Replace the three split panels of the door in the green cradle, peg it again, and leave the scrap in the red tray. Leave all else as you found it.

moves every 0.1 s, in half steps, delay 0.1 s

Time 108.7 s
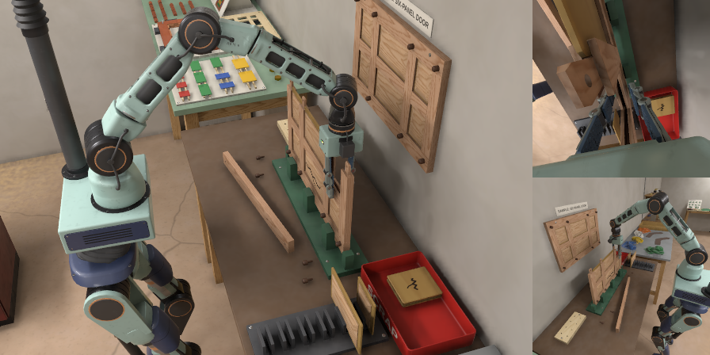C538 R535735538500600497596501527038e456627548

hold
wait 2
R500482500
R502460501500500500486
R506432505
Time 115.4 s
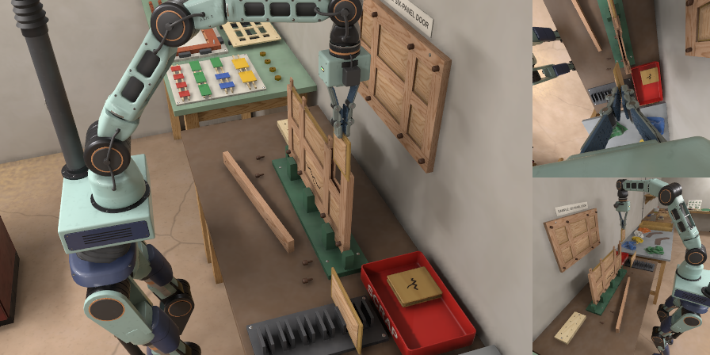C538 R532675522501600496596500526004e446617537

R508494584
R509514559
R504524529
R501518511
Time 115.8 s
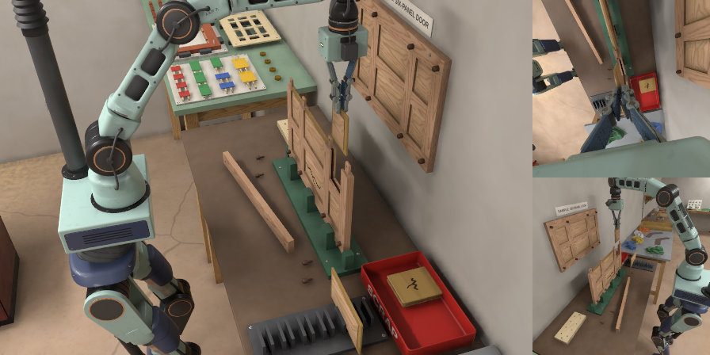C538 R534672539500600495596501526004e447618543

hold
R500500500
hold
hold
hold
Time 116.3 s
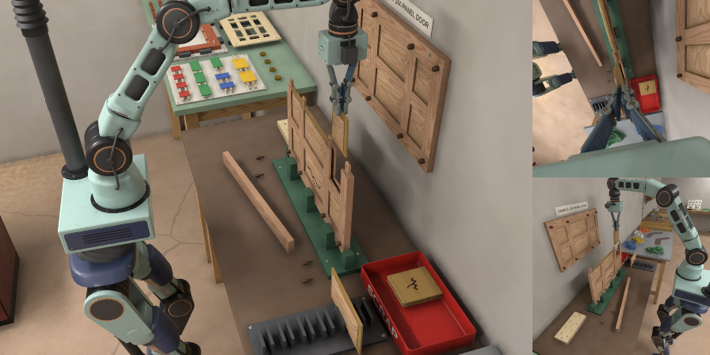C538 R534674540501600496596501526004e447618543

R500508497500498500500
R501520496502498501500
R503534497
R501544498
R500540500
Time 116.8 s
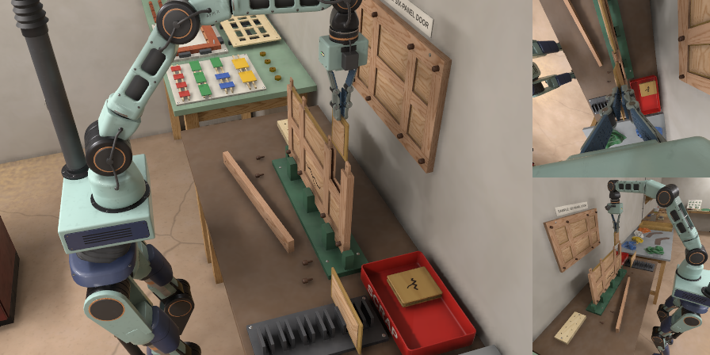C538 R534679540500600497596501527004e447618543

R499530502
R500516500
hold
hold
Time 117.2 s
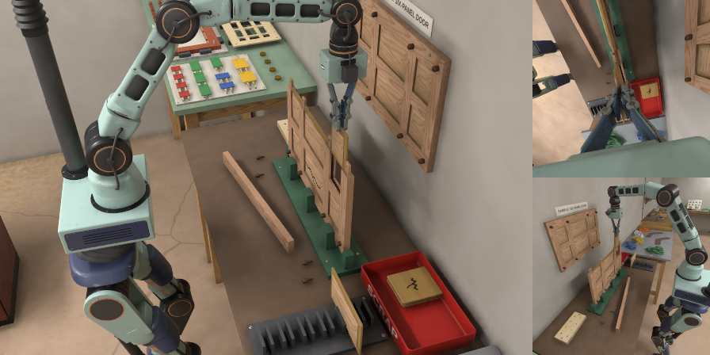C538 R534685540500600497596501527004e446618543

hold
hold
R500514500
R500534500
R500558500
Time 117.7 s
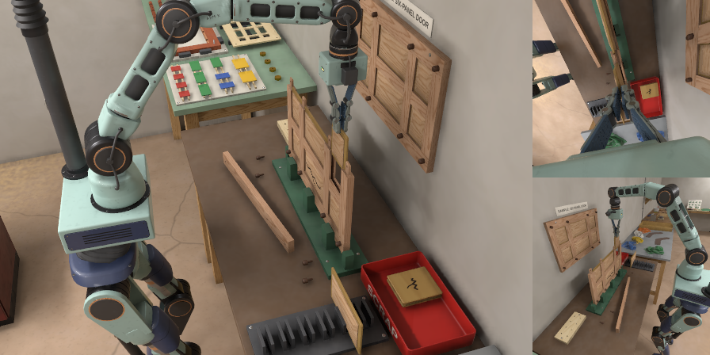C538 R534688540500600497596501527004e446618543

R499574502e505506512
R499574502
R502562501
R501544498
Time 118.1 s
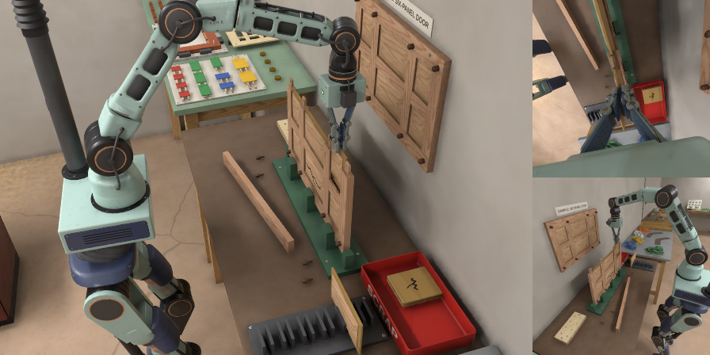C538 R534703540500600497596501527004e447619545

R498530499500500500518
R498514499
R500504500
hold
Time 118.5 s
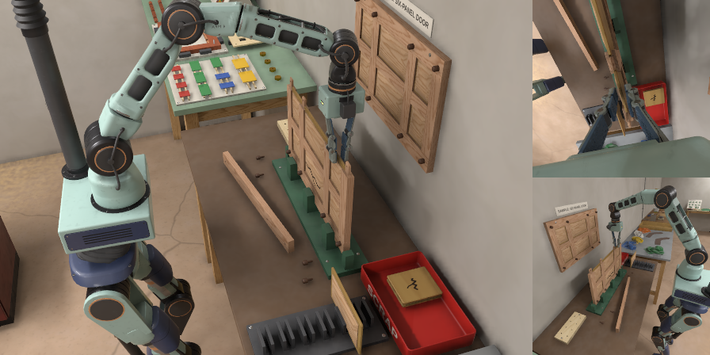C538 R534708540500600497596501528023e448620545

hold
hold
R500482500
R499460504
R492438522
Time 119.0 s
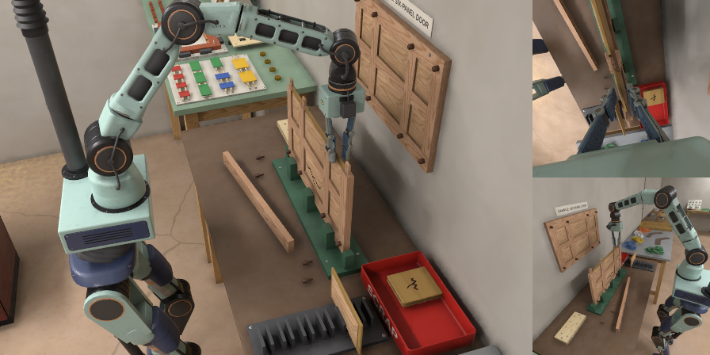C538 R534707540500600497596501528024e448620545

R486426545
R478434570
R474454588500500500500
R473478599
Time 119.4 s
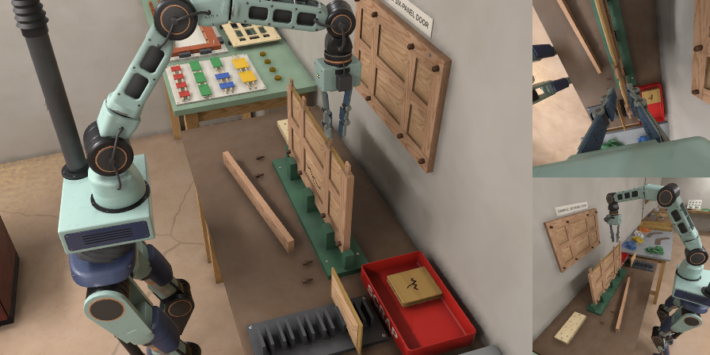C538 R531693549500600497596501527024e444617547

R470500602
R471526601
R476548586501500498500e489504535
R483564558e494506529
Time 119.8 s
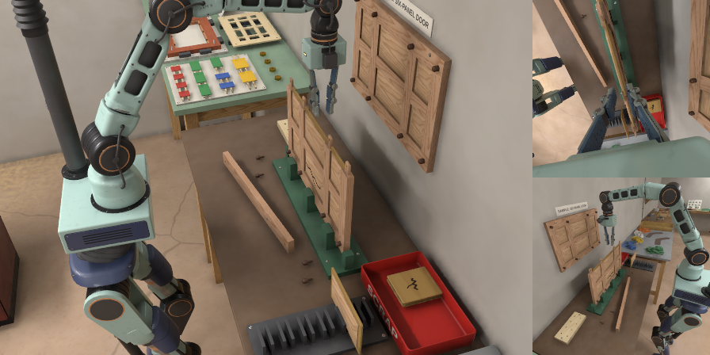C538 R525692571500600497596500527024e440616554

R489570535e502508520
R497558513
R500542503
R498520499
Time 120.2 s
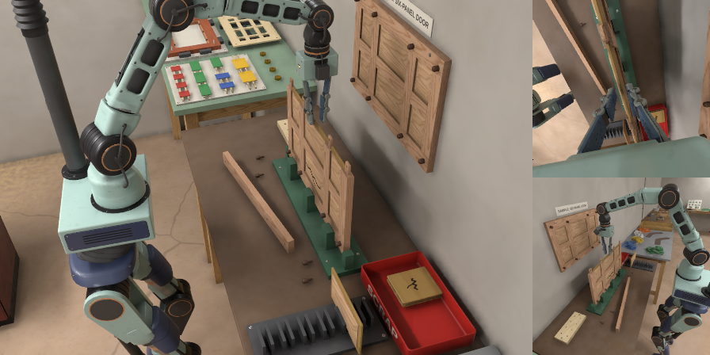C538 R523706580501600497596500527024e440618558

R498506499
hold
R500500500500500500476
hold
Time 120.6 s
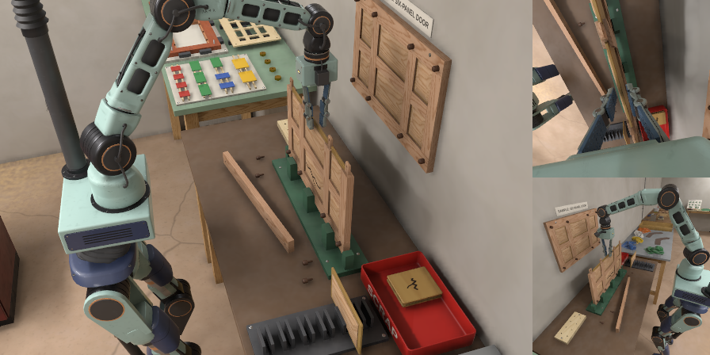C538 R523708580501600497596500528024e440618558

hold
hold
hold
hold
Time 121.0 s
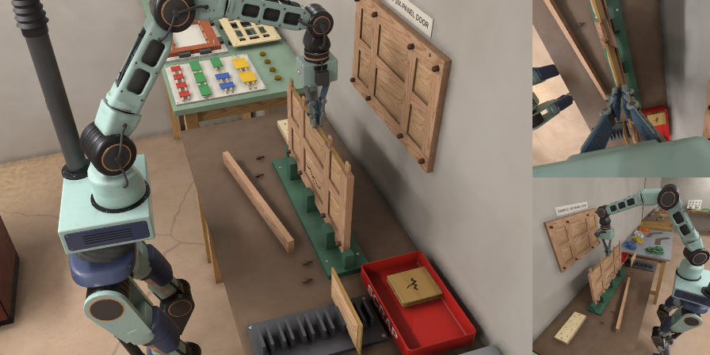C538 R523708580501600497596500527005e440618558

hold
hold
R501482498
R500460500
R500430500
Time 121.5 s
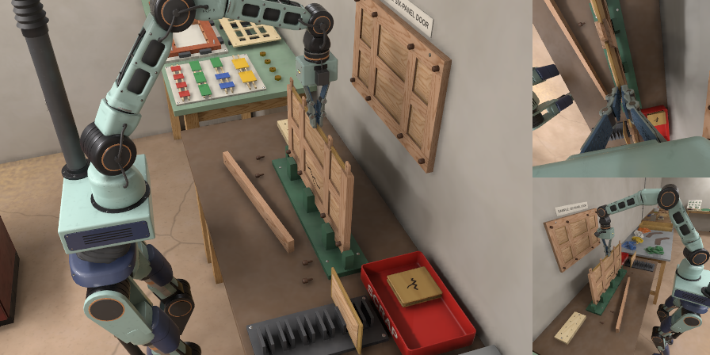C538 R523707580501600497596500527004e440618558

R500410500
R500398500
R499398502
R494416498
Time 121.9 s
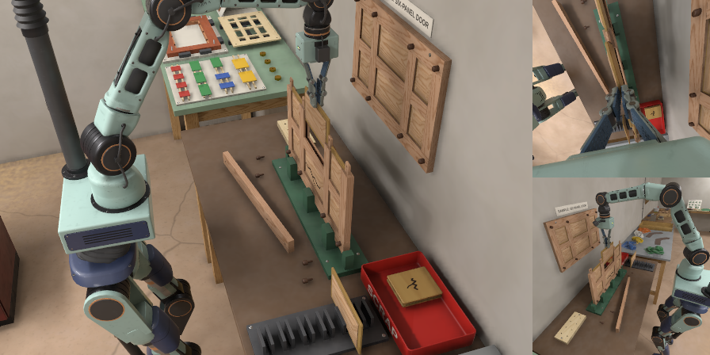C538 R523689580501600497596500527004e438616556

R485434490
R469462472
R457486452
R462512427
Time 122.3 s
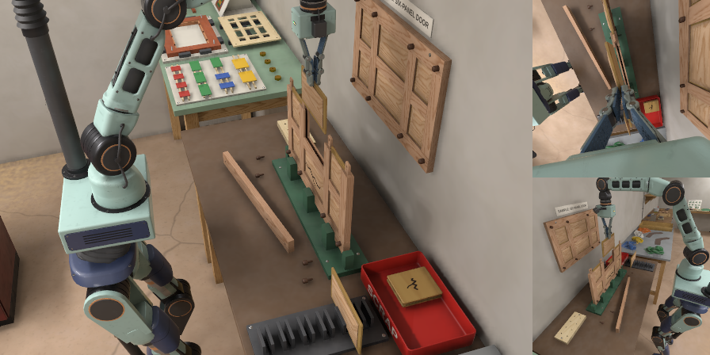C538 R519675577501600497596500527004e435613553

R477530411
R495542405
R509546404e498496483
R518548406
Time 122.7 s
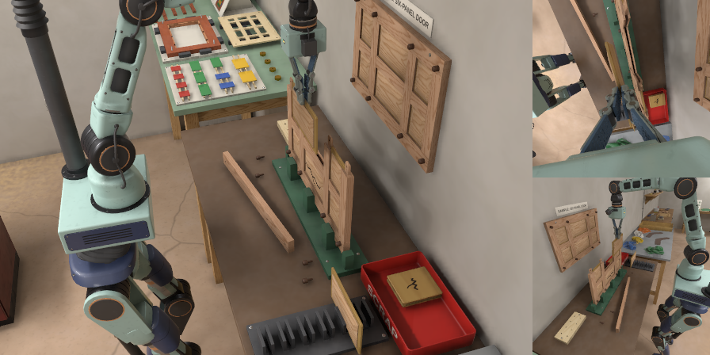C538 R514680559501600498596499527004e427608545

R521548408
R525550407
R527550408
R528552412
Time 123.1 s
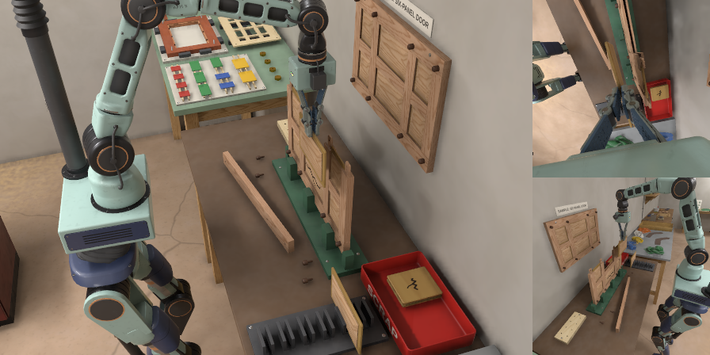C538 R518691539501600498596500527004e431609542

R531552415
R533552413
R534550414
R534552414
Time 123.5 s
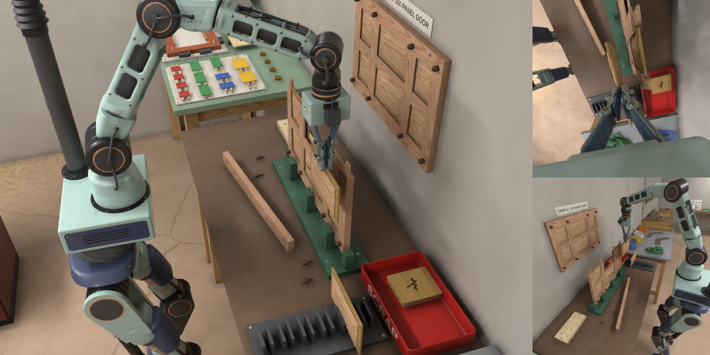C538 R524703520500600497596500528004e440613538

R537554414
R536556418e554540475
R538556420
R538558422
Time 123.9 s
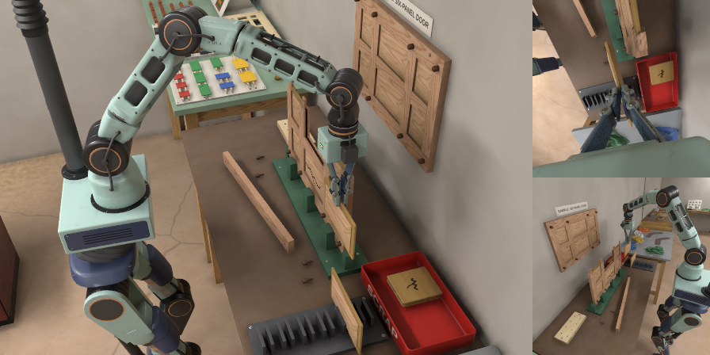C538 R532715501500600498596501527004e452621532

R538562422
R536566428
R535572433
R529576443
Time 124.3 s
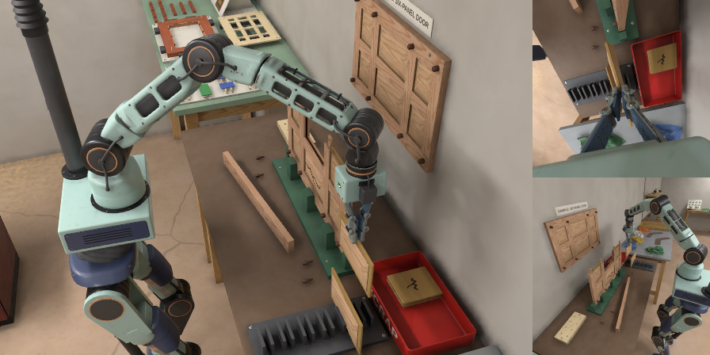C538 R540728484500600497596501528004e464634522

R524578455
R516566474
R506546489
R501520498
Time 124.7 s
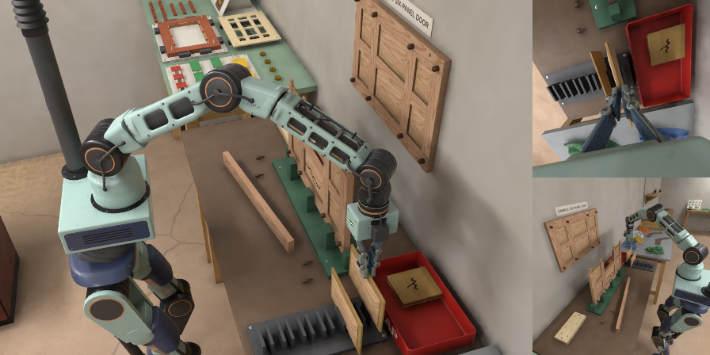C538 R545745474500600498596501527004e471646515

R500504500
hold
hold
hold
R499510502e505506509
